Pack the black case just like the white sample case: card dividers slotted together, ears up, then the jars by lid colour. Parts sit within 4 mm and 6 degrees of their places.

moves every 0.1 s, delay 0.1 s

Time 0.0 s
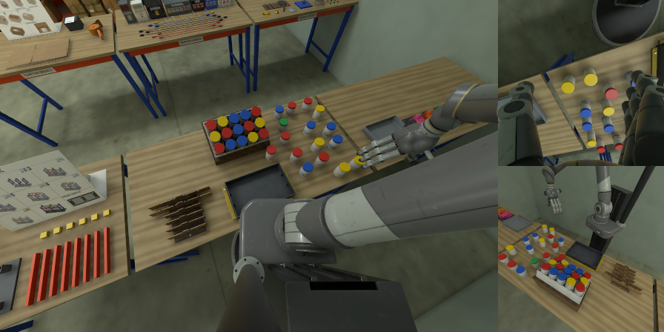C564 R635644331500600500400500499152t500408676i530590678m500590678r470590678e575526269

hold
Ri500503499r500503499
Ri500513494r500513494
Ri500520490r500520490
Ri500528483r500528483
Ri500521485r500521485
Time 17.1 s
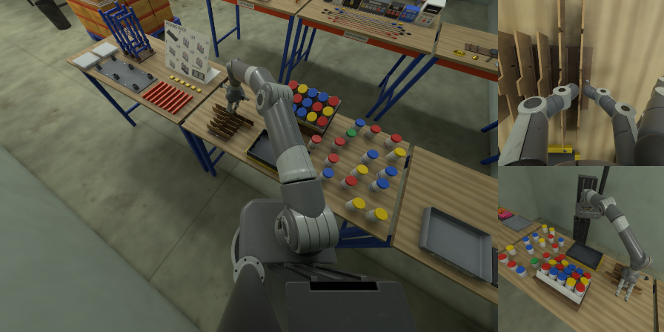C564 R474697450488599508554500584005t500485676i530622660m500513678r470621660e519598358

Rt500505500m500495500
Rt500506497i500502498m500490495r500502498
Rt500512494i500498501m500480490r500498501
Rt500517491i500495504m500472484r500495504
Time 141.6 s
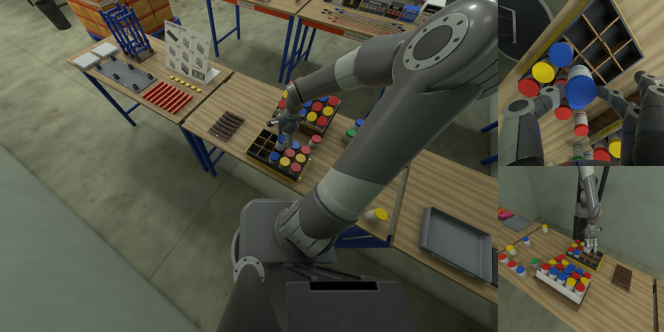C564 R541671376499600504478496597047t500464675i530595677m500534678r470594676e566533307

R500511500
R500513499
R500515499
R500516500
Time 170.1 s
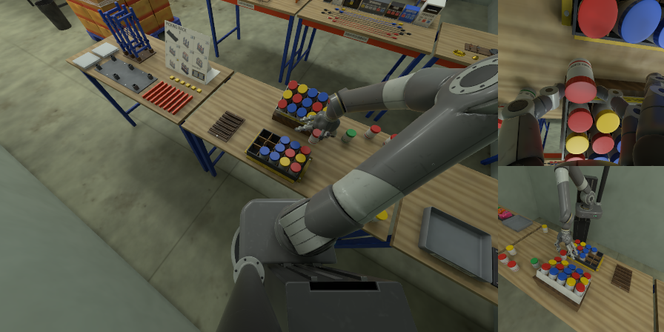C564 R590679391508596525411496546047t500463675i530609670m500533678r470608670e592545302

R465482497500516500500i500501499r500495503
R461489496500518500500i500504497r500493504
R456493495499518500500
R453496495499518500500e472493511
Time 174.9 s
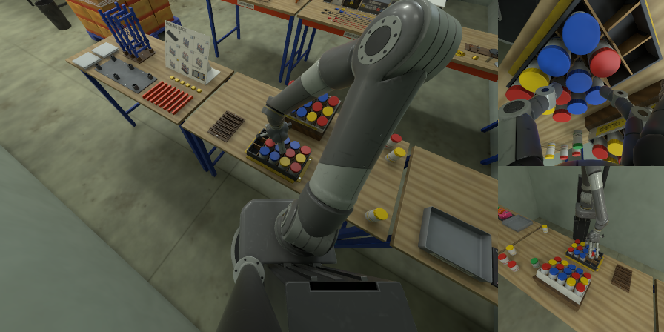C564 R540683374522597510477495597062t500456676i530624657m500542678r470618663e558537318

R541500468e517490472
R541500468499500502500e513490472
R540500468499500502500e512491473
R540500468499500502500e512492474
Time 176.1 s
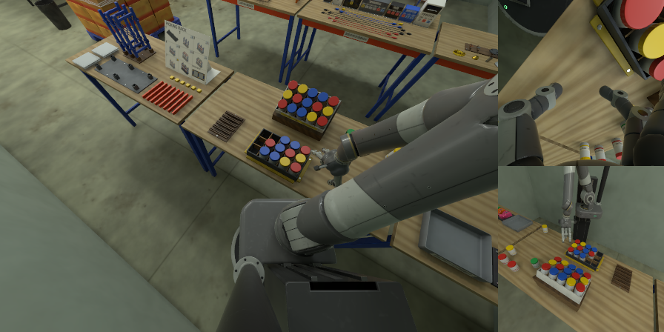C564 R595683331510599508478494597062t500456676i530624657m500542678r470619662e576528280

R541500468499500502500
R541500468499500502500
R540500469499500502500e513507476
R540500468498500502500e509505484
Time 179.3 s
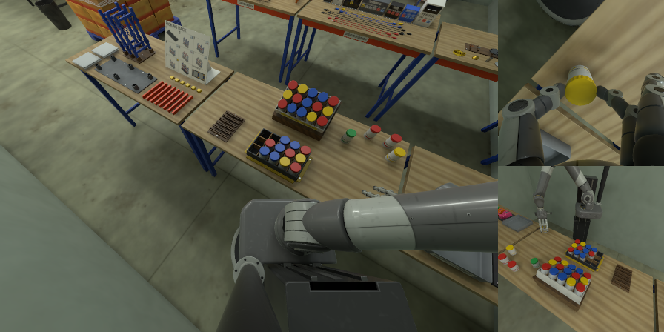C564 R650693287499600504478496597047t500464676i530608670m500534678r470614666e601542260

R493463506r500492505e472479506
R486459513i500496503r500494504e465476513
R478462522i500494504r500493504e464477513
R471471529i500496502r500496502
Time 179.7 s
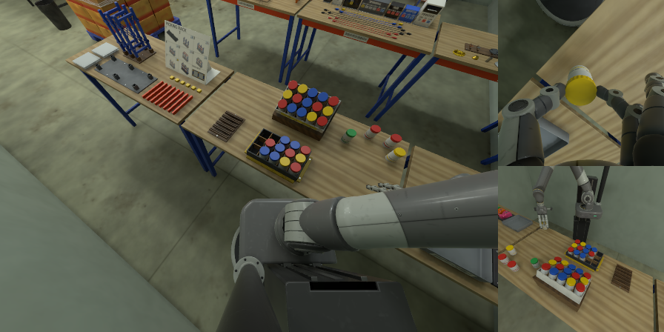C564 R647678291499600504478495597047t500464676i530608670m500534678r470605672e589533263

R467481532t500520495i500501499r500498501
R464490535i500501499r500498501
R463495536i500497501
R463498536
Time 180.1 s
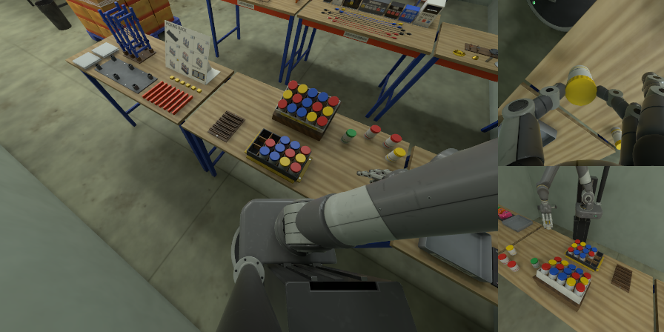C564 R633669305500600504478496597047t500464676i530605672m500534678r470601674e576527268

R463500536i500496502m500471491
R463500535t500519495i500495502r500499500
R463499535
R463499536i500496502r500498500
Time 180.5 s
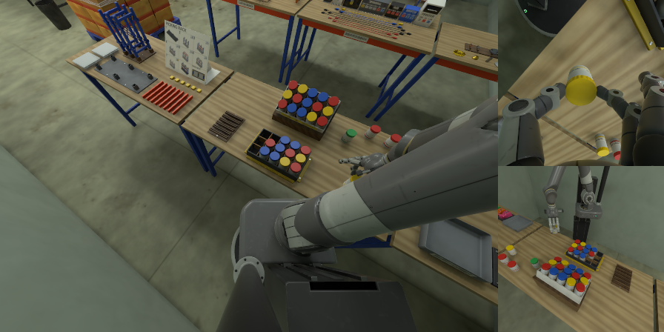C564 R616669320499600504478496598047t500464676i530599674m500534678r470599675e569525274

R463500536i500497501r500497501
R463500536
R464500536
R464499536
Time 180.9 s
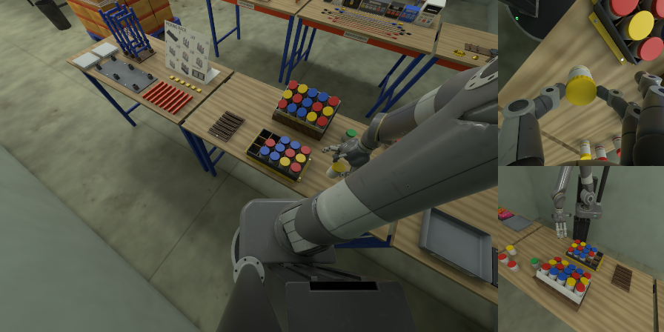C564 R599669337499600504478496597047t500464676i530594676m500534678r470596676e565524281

R463499535
R462500535
R463500536e501505518
R463499536e502506519
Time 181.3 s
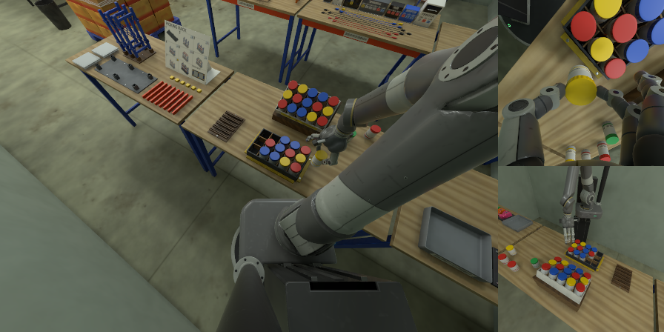C564 R582669353499600504478496597047t500464676i530594676m500534678r470595676e563525288

R464499536
R463500535
R463500535
R463499536
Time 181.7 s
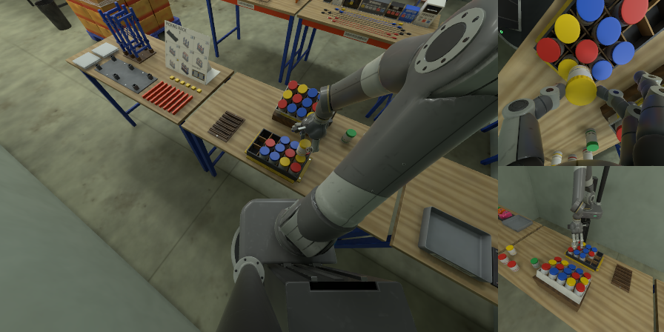C564 R566669369499600504478496597047t500464676i530594676m500534678r470595676e563528298

R463499536
R463500536
R464501535
R469502530
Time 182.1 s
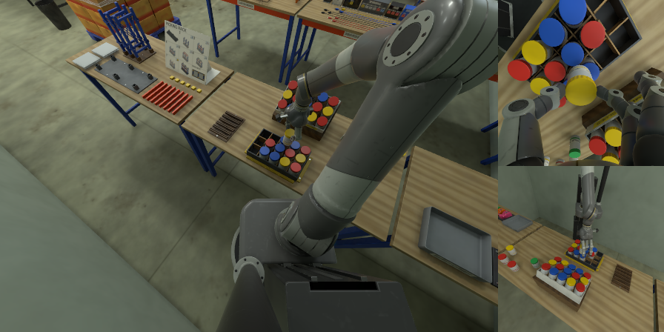C564 R549669385499600504478496598047t500464676i530594676m500534678r470595676e560533310

R475502524
R483502516
R490502509
R496501504
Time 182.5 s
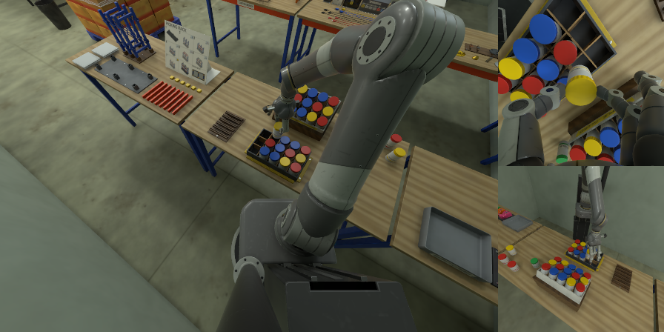C564 R538670396499600504478496597047t500464676i530594676m500534678r470595676e557538319

R499501501
hold
R500500500
hold
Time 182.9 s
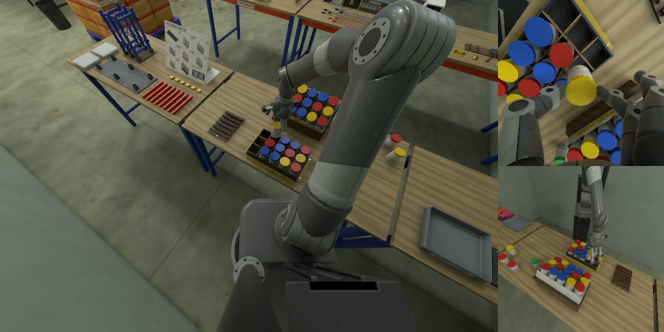C564 R536671397499600504478495597047t500464676i530594676m500534678r470595676e557539321

hold
R500503500
R500508500
R500512500
R500513499
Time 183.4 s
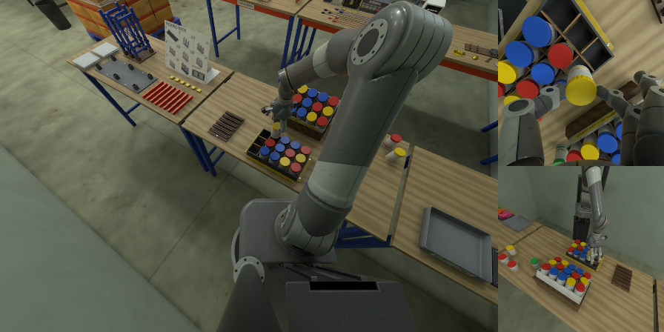C564 R536674397499600504478495597047t500464676i530594676m500534678r470595676e557540322

R500514499
R500515500
R500517500e503509510
R500519500e503510510
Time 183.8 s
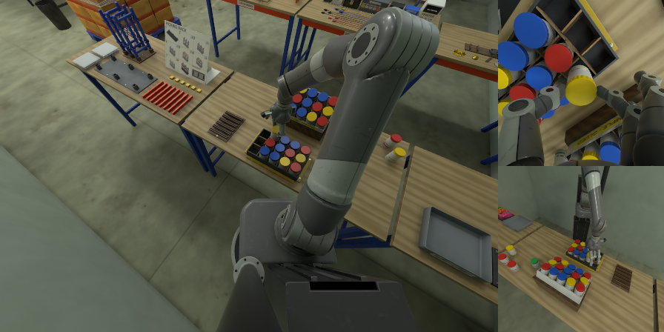C564 R536681397499600504478496597047t500464676i530594676m500534678r470595676e557542325

R500521500e500511511
R500521500e499511512
R500517500e500509509
R500512499t500514497m500478494e500506506
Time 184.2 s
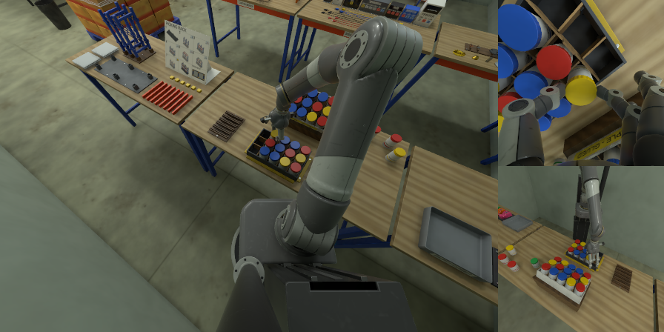C564 R536690397499600504478496597047t500464676i530594676m500534678r470595676e558547330

R500506499t500505499m500492499e500503503
Rt500499500m500501500e499501501
R500500500t500498500m500502500
Rt500497500m500503500
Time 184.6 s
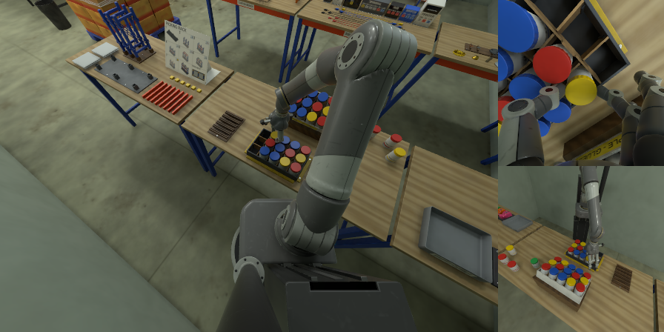C564 R536692397499600504478495597051t500462676i530594676m500536678r470595676e558549332

Rt500496500m500504500
Rt500494500i500514493m500506500r500514492
Ri500517491m500504500r500517491
Rt500497500i500520488r500517490
R500499500i500518488m500501500r500515490
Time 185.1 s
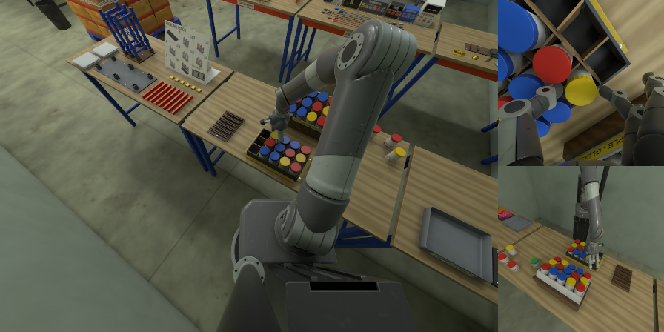C564 R536692397499600504478495597061t500457676i530608669m500541678r470609669e557549332

R500494500r500512490
R501486500i500508494r500509493
R502473500
R504461500i500502498r500505496
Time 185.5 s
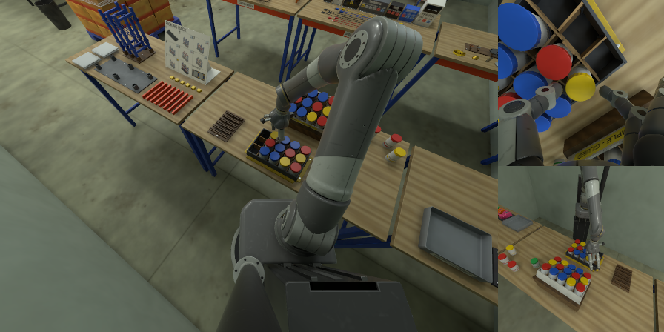C564 R536688397499600505478495597062t500456676i530623658m500542678r470621661e558547330

R508454500
R513452501i500502498r500502498
R521454502499500499500i500503497
R529458503499500498500e507487479
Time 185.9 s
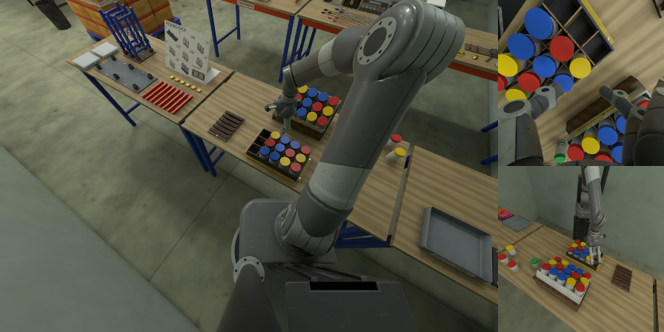C564 R541667398499600505478495597062t500456676i530622659m500542678r470625657e558538319

R537467504500499497500
R545477504501498496500
R549488504501498495500
R551495504501498495500
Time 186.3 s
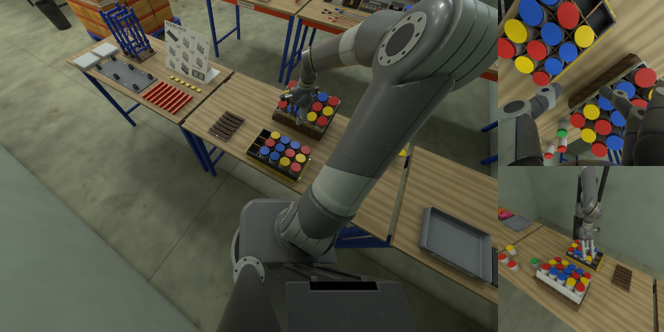C564 R559654399504600506475495597062t500456676i530622659m500542678r470625657e561534311

R552499505501498495500
R553500505501498495500
R552500504501498495500
R551500504501499495500
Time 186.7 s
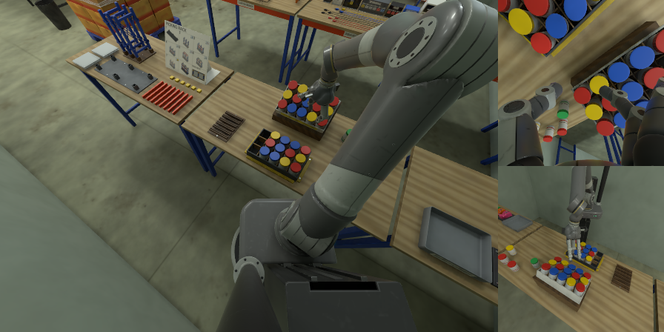C564 R582654401511599508472495596062t500456676i530622659m500542678r470625657e566535311

R551500504501499495500
R551500504501498496500e518509501
R552500504502498496500e519510501
R552500504502499496500e517510502
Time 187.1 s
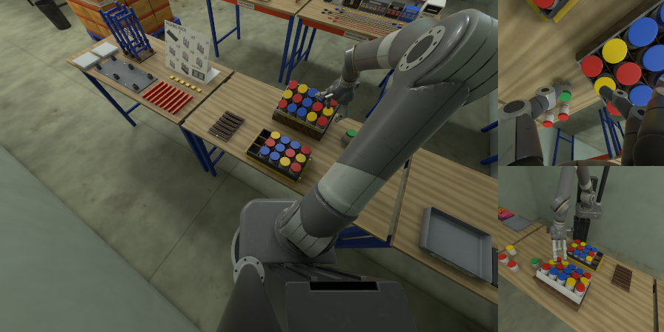C564 R606654403517598510469496595062t500456676i530622659m500542678r470625657e573538312

R551500504502499495500e516510503
R551500504502498495500
R551500504502498495500
R552500504502498495500
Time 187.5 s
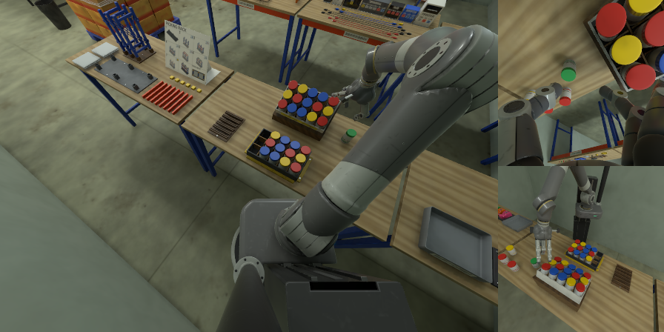C564 R629654405523597512466496594062t500456676i530622659m500542678r470625657e581543313

R551500504501498496500
R552500504502499496500
R551501504502499495500
R551503504502498495500
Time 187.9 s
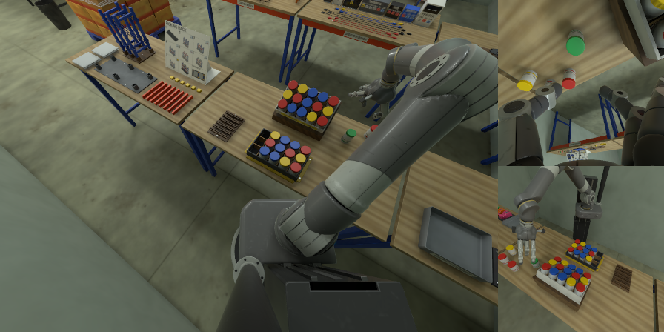C564 R653654407528595515464496593062t500456676i530622659m500542678r470625657e589551315

R549509505503498495500
R548516504503498494500e522525504
R541524503502498495500
R532530503502499497500
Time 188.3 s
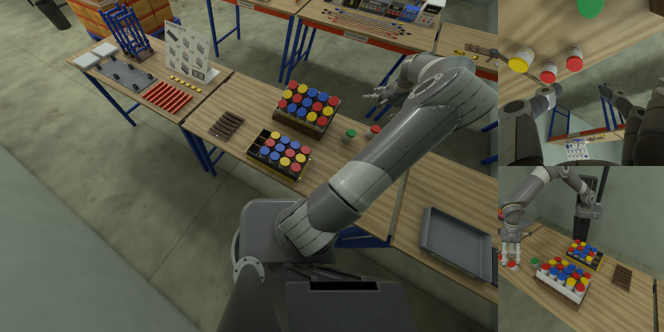C564 R674659409534592518461496592062t500456676i530622659m500542678r470625657e598562318

R523535503501499498500
R516538502
R511539502
R506538501501500499500
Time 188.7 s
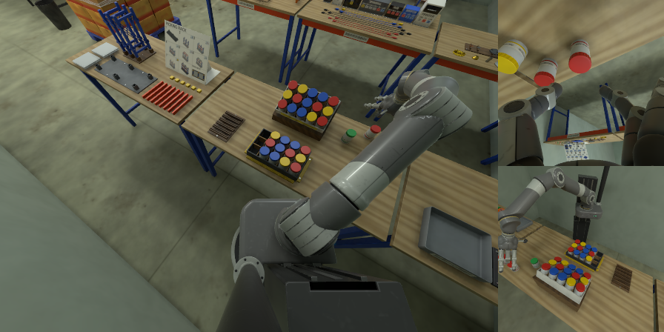C564 R685675410535592519460497592062t500456676i530622659m500542678r470625657e605575321

R501529501
R499517501
R499507500
hold
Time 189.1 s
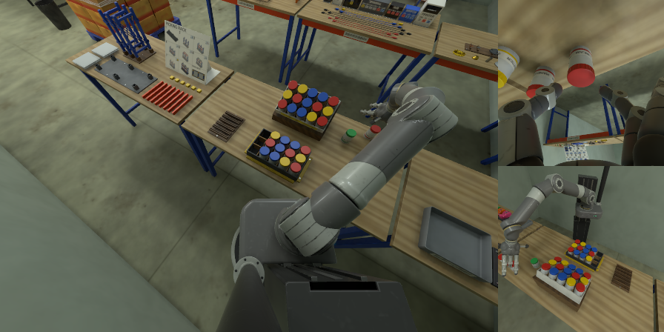C564 R686686410536591520460496591062t500456676i530622659m500542678r470625657e607583324

R500500500
hold
R499501500
R499504500
R500508501
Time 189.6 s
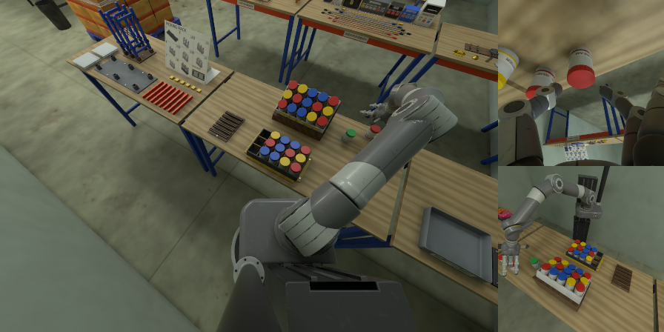C564 R686687410536591520460496591062t500456676i530622659m500542678r470625657e607583324

R500513501
R500515501t500504500i500503498m500496500
R500513500t500506500m500494500
R500509500t500505499i500501499m500492499r500498502
